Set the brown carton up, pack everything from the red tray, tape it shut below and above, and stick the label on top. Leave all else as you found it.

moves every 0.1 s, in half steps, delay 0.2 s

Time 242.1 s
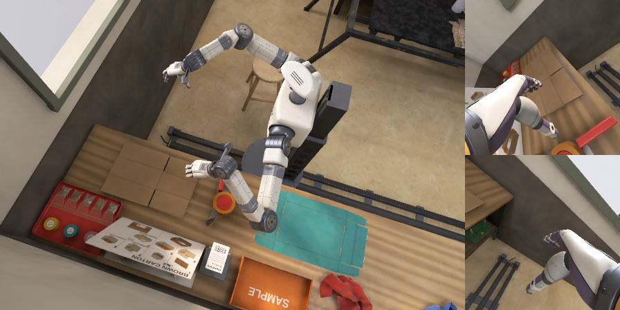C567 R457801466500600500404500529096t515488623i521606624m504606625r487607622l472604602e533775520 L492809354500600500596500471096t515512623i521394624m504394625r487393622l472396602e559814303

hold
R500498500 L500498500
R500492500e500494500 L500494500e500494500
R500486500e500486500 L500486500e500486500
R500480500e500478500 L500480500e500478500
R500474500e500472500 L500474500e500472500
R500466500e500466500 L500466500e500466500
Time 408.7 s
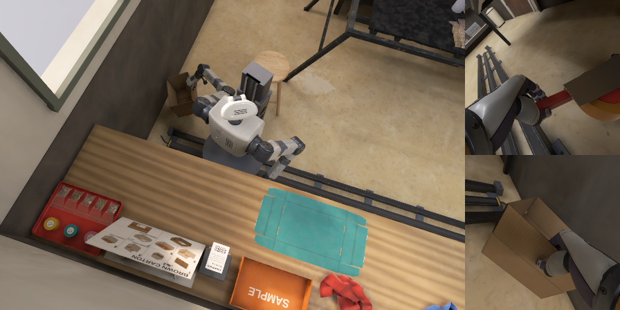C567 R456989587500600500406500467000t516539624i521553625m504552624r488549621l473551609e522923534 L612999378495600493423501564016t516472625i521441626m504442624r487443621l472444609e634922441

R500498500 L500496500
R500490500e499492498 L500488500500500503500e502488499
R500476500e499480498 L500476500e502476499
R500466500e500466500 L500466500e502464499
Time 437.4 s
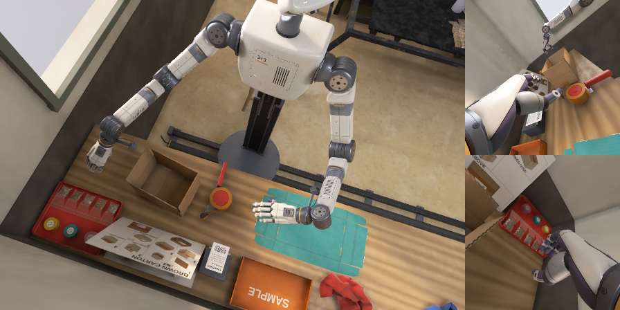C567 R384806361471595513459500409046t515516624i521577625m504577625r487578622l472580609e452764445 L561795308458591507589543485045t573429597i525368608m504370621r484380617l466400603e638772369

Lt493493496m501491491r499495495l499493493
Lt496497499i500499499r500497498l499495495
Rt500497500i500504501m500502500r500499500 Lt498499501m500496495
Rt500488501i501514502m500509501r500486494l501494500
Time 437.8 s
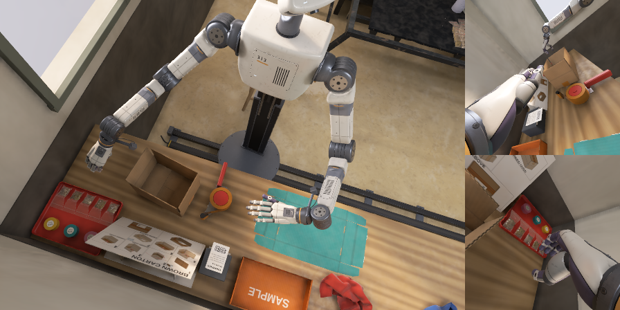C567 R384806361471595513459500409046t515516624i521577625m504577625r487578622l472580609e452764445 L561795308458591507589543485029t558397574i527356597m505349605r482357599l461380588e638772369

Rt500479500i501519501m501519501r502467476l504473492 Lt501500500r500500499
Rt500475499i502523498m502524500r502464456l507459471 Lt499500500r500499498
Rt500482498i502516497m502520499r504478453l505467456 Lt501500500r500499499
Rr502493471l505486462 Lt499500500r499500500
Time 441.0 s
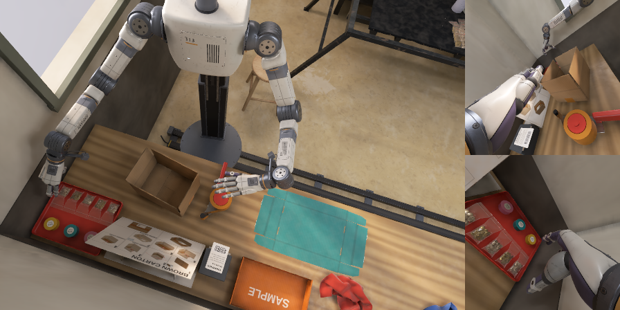C567 R342806339469595505484500401096t515488623i524606624m506606625r490540566l478539559e386764438 L527795334458591496590542509030t556396574i527357597m505347602r482355597l460377585e585772413

R500506500 L500506500
R498520501e500518500 L498518501e500518500
R500536500e500536500 L498536501e500536500
R500548500e500544500 L500548500e500544500
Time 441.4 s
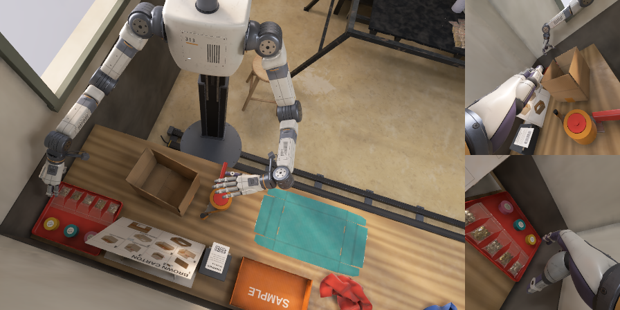C567 R342807339469595505484500401096t515488623i524606624m506606625r490540566l478539559e386765438 L527796334458590496590543509030t556396574i527356597m505347602r482355597l460377585e585773413

R500552497e502544499 L500552497e498544501
R502548499e502544499 L500550500e497544500
R500540500e500542500 L500542500e500542500
R498540501e500542500 L500540500e500542500
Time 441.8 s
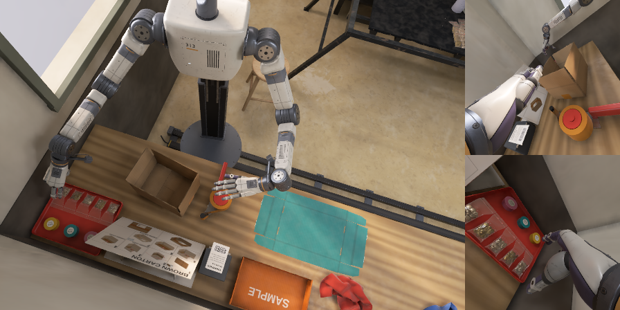C567 R342817339469595505484500401096t515488623i524606624m506606625r490540566l478539559e386775438 L527806334458590496590543509030t556396574i527356597m505347602r482355597l460377585e585783413

R498540501e500542500 L500538500e500540500
R500534500e498540501 L500534500e502540499
R500522500e496534501 L500522500e503534497
hold
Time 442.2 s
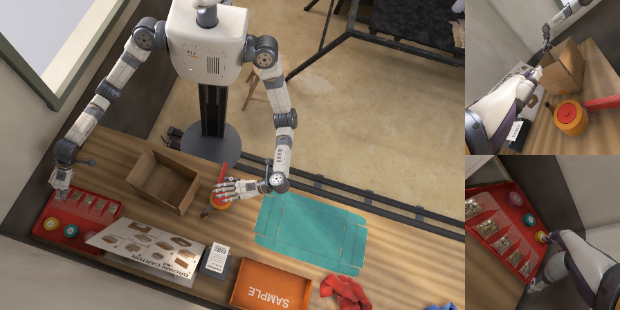C567 R342826339469595505484500401096t515488623i524606624m506606625r490540566l478539559e386784438 L527815334458591496590543509030t556396574i527356597m505347602r482355597l460377585e585791413

hold
hold
hold
hold
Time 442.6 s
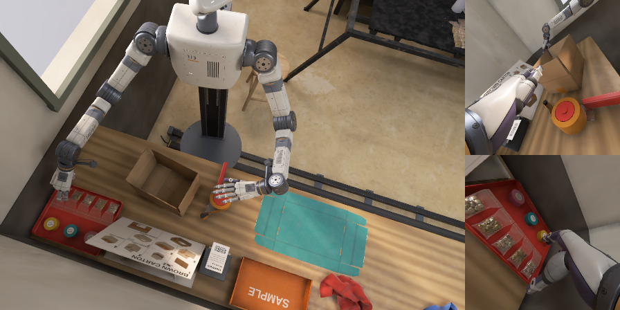C567 R342827339469595505484500401096t515488623i524606624m506606625r490540566l478539559e386786438 L527816334458591496590543509030t556396574i527356597m505347602r482355597l460377585e585793413

R500518494504498499500t500510501i500486501m500489500
R492534488509498498500t500511501i500485501m500488500
R460540487504498499500t500513501i500486501m500488500
R429538488498498501500t500512500i500489500m500488500
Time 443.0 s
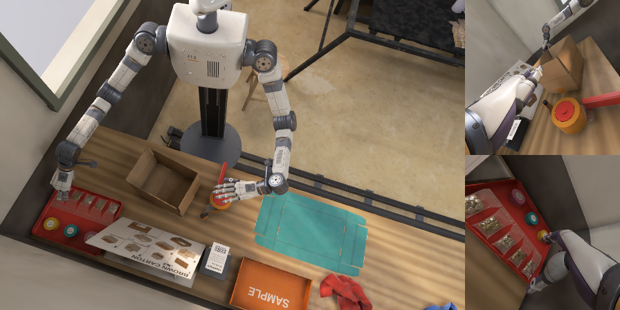C567 R342830339470595507484502401091t515493624i524598626m506601625r490540566l478539559e386785435 L527816334458591496590543509030t556396574i527356597m505347602r482355597l460377585e585794413

R422526496494502502500t500512500i500488500m500488500
R440512504493504501500t500512500i500489500m500488500
R467502505t500511500i500496500m500489500
Rt500504500i500496500m500495500
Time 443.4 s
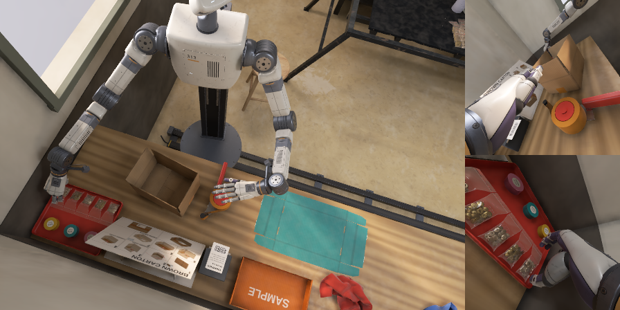C567 R329837336470595506484501401061t515508624i524582626m506585625r490540566l478539559e384780429 L527817334458591496590542509030t556396574i527356597m505347602r482355597l460377585e585794413

Rt500503500m500496500
R500502500t500499500i500499500m500499500
Rt501509499i499495499m500494499r500501499
Rt501500500i500499500m500499500r500501500
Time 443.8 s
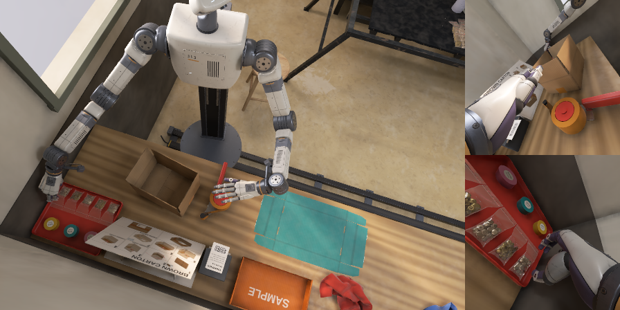C567 R326837337469595505483500401047t515515624i524577626m506577625r490540566l478539559e384779428 L527816334458590496590543509030t556396574i527356597m505347602r482355597l460377585e585794413

R499512498t501510499i499495499m500495499r500501499l501500499
R499526496500498500500t500498500i500502500m500502500r500500501l500500501
R500542494501496502500
R499552493
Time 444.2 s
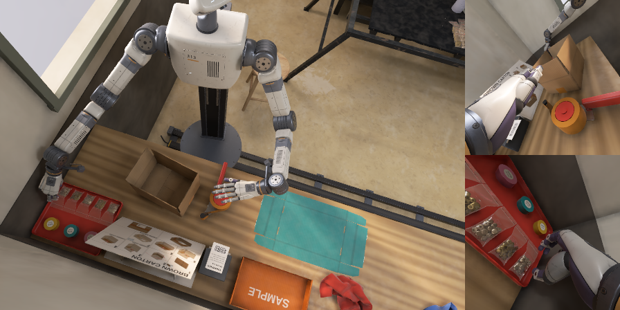C567 R326839337469595505484500401038t516521624i523574625m506574625r490541566l479539559e384779427 L527816334458591496590543509030t556396574i527356597m505347602r482355597l460377585e585794413

R499552496500498500500
R499542498
R500528500
R500518500
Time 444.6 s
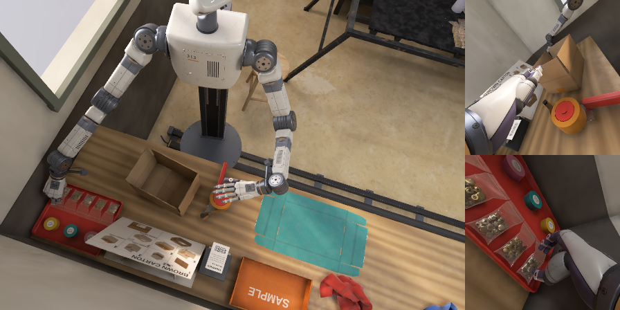C567 R325849336469595505486500401043t515518624i523576625m506576625r490540567l478539560e387777420 L527817334458591496590542509030t556396574i527356597m505347602r482355597l460377585e585794413

R500510500
hold
hold
Rt500504501i500496501m500496501
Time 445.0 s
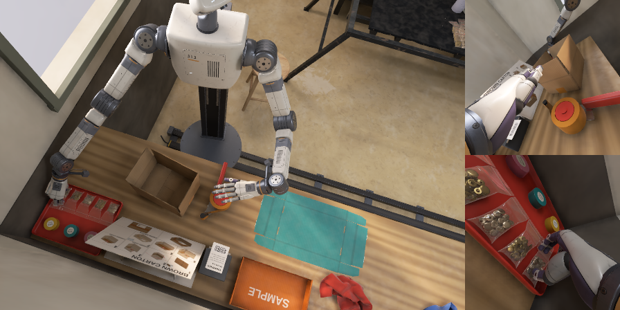C567 R326852335469595504486500401043t515518624i523576625m506576625r490540567l478539560e387776418 L527816334458590496590543509030t556396574i527356597m505347602r482355597l460377585e585793413

hold
Rt500505500m500495500
Rt500506500i500494500m500494500
Rt500506500i500494500m500494500
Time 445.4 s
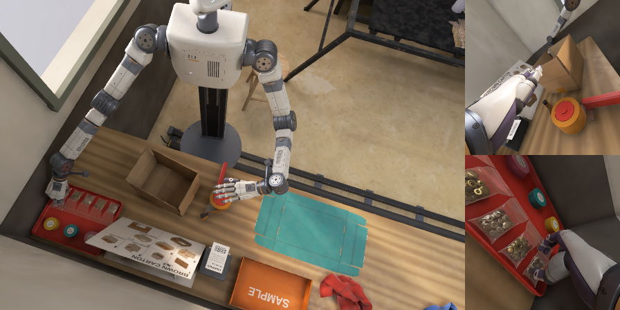C567 R326852335469595504486499401038t515520625i523573626m506573626r490540567l478539560e387776418 L527816334458590496590543509030t556396574i527356597m505347602r482355597l460377585e585794413

Ri500493500m500495500
Rt501506500i500493500m500494500
Rt501507499i500493499m500494499
Rt501507499i500492499m500494499
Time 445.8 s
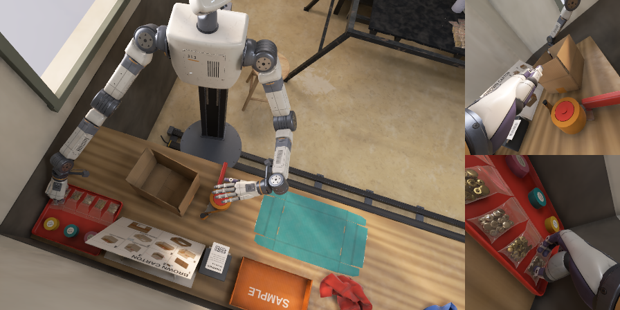C567 R325852335469595504486499401028t514524625i523568626m506566626r490540567l478539560e387776418 L527816334458590496590543509030t556396574i527356597m505347602r482355597l460377585e585794413

Rt500507499i500492499m500494499
Rm500495500
Rt500506500i500494500
Rt501506500i500494500m500495500
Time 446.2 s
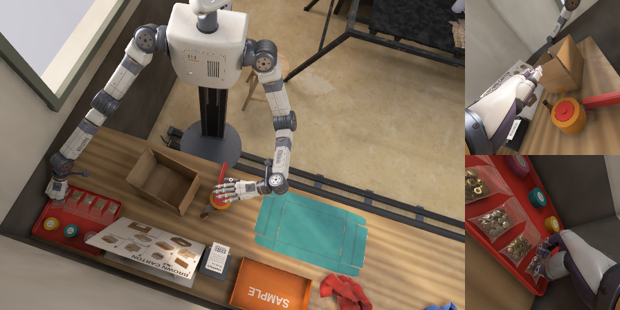C567 R325852335469595504486500401017t514529625i524561626m506560625r490540567l478539560e387776418 L527816334458590496590543509030t556396574i527356597m505347602r482355597l460377585e585794413

Rt501507500i500494500m500495500
Rt501508499i500492499m500494500
Rt501509499i500492499m500494499
Rt501509499i500492499m500493499
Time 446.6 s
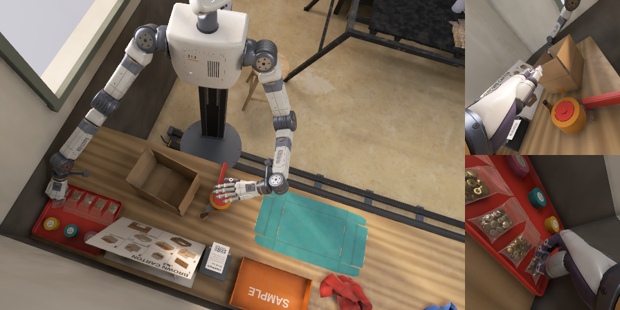C567 R325852335469595504486500401009t514532625i524556626m506556626r490540567l478539560e387776418 L527816334458590496590543509030t556396574i527356597m505347602r482355597l460377585e585794413

Rt501503499i500494498m500493499
Rt501505499i499496499m500496499
Rt501512497i498495499m500496498r500500499l501500499
Rt502518495i497493498m499495496r500500497l501500497
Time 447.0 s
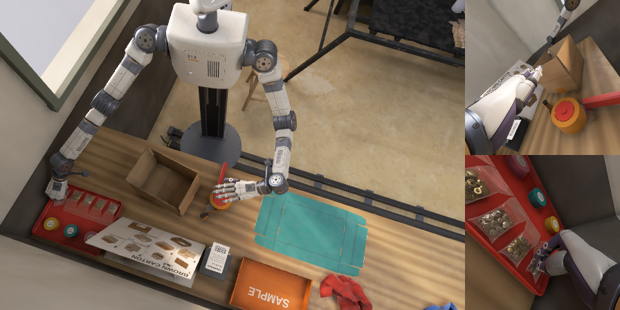C567 R325852335469595504486500401002t514533626i525550625m506551627r490540567l478539560e387776418 L527816334458590496590543509030t556396574i527356597m505347602r482355597l460377585e585794413

Rt502521493i497491496m499493495
Rt503520493r500500497
Rm499492496r500500497l501500498
Ri497492497r500500497l501500498
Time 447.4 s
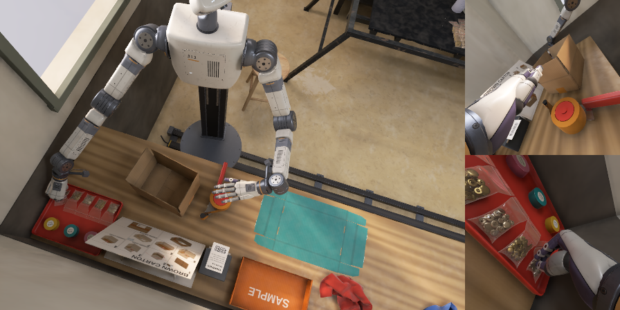C567 R325852335469595504486500401000t513536625i524549625m506551625r490540564l479540557e387776418 L527816334458590496590543509030t556396574i527356597m505347602r482355597l460377585e585794413

Rr500500497l500500498
Rr500500497l500500498
Rl500500498
Rr500501497l500501498
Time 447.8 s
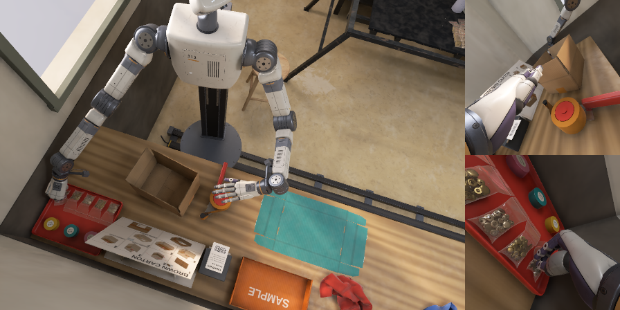C567 R325852335469595504486500401000t513536625i525549625m505551626r490540561l479540555e387776418 L527816334458590496590543509030t556396574i527356597m505347602r482355597l460377585e585794413

Rl500501498
Rl500501498
R500494500r499501498
R500478500l500501499
R498448501r499501499l500501499
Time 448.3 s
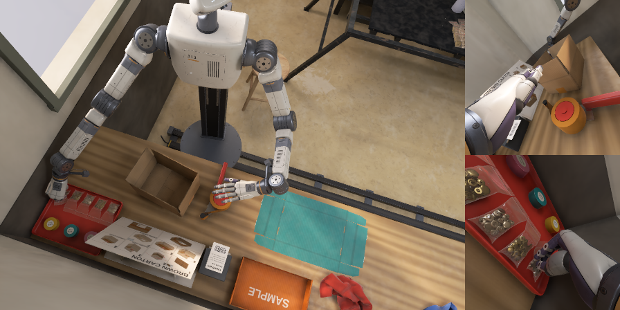C567 R326851335469595504486500401000t513536625i525549625m505551626r490541557l479541552e387776419 L527816334458590496590543509030t556396574i527356597m505347602r482355597l460377585e585794413

R503422500500500497500r500502499
R526412496498500491500
R552414490493502482500
R581428483491502474500
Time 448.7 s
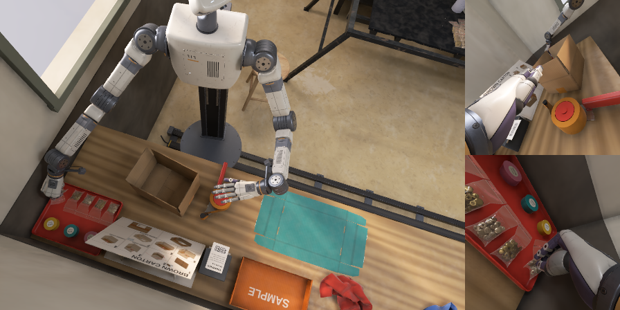C567 R328837335471596504486500401000t513536625i525549625m505551626r490543556l478542551e384779427 L527816334458591496590543509030t556396574i527356597m505347602r482355597l460377585e585794413

R599432480490502467500
R609434483491502465500
R610434487491502468500
R608432491494500471500
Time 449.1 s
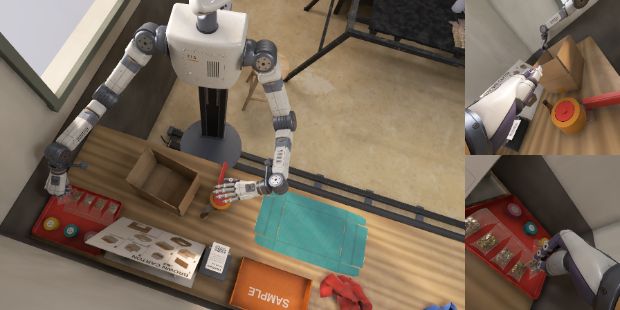C567 R348822332492600497484496401000t513536625i525549625m505551626r490543556l478542551e385783432 L527817334458591496590543509030t556396574i527356597m505347602r482355597l460377585e585794413

R607432495496498474500
R607430495498498476500
R609432498497496479500
R611432500498496483500
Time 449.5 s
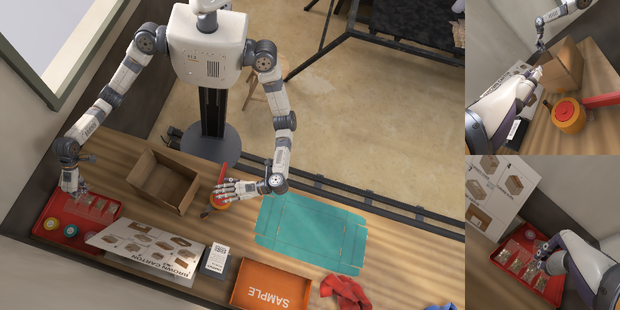C567 R372807331511599494483496402000t513536625i525549625m505551626r490543556l478542551e389786433 L527816334458591496590543509030t556396574i527356597m505347602r482355597l460377585e585794413

R612432504501496486500
R613436506502496490500e532508473
R616442506
R619450506502496499500
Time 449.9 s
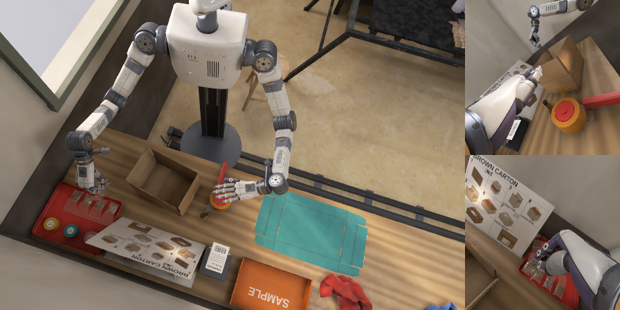C567 R397792332521598494486497401000t513537625i525549625m505551626r490543556l478542551e395789429 L527816334458591496590542509030t556396574i527356597m505347602r482355597l460377585e585793413

R624456506500494503500
R630466507499494508500
R628480508498496513500
R628496508493494514500
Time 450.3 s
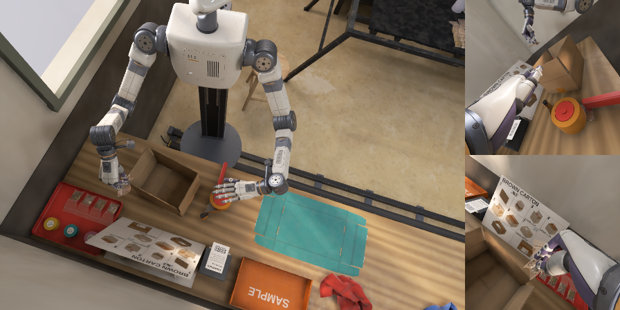C567 R423783334518598494489496401000t513537625i525549625m505551626r490543556l478542551e403790422 L527817334458591496590542509030t556396574i527356597m505347602r482355597l460377585e585793413

R630512510490490516500
R628532514489486518500
R617546516487484516500
R590546515489486512500
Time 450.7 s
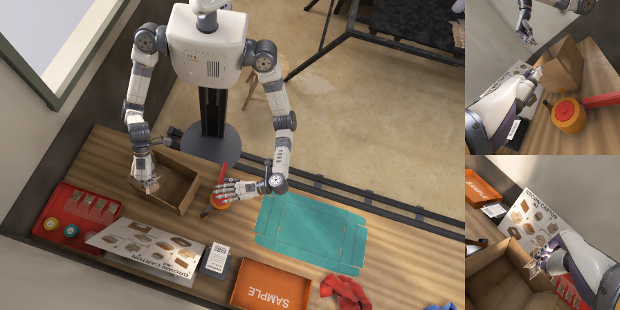C567 R451785336506599489496489401000t513537625i525549625m505551626r490543556l478542551e414793420 L527817334458591496590542509030t556396574i527356597m505347602r482355597l460377585e585793413

R559538513492488507500
R528522508
hold
R499500498500500500500
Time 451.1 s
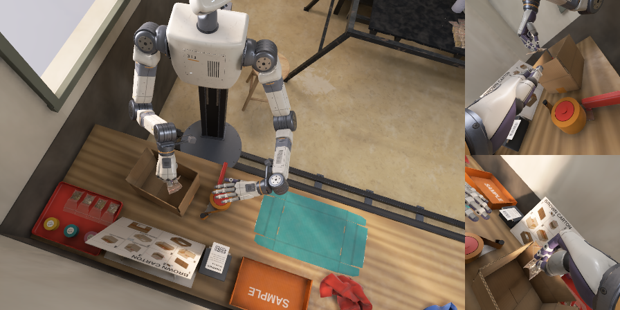C567 R465793339501599483505483402000t513537625i525549625m505551626r490543556l478542551e419797424 L527816334458591496590543509030t556396574i527356597m505347602r482355597l460377585e585793413

hold
hold
hold
hold
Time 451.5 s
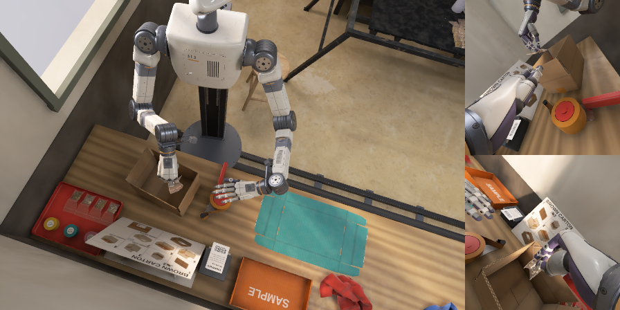C567 R465793339501599483505483402000t513537625i525549625m505551626r490543556l478542551e419797424 L527817334458591496590543509030t556396574i527356597m505347602r482355597l460377585e585793413

hold
hold
hold
R499522498503500500500
R499550496509500498500
